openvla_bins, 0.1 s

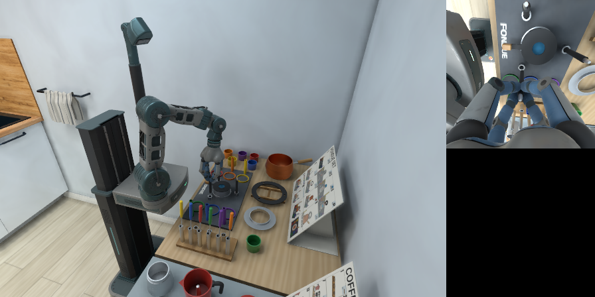R -60 136 1133, -11 93 35, 53 35 -77, 5, tips 0 -12 157, 12 0 156, 0 12 157, -12 0 157. Base. Camera 1671, 0 -87 -49

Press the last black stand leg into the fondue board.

128 130 131 128 128 128 0 128 128 128 128 128 128 128 128 128 128 128 128 128 128 128
